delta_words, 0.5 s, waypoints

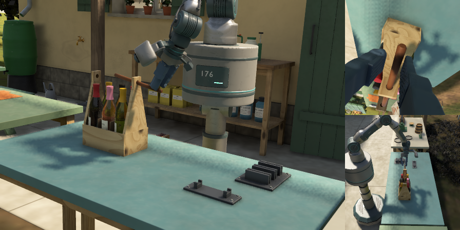R -51 242 1453, -41 87 29, -58 0 -81, 26. Base. Camera 514, 1 23 97, 100 -4 0

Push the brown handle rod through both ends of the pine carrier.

R left 50 up 45 away 28 B500500500
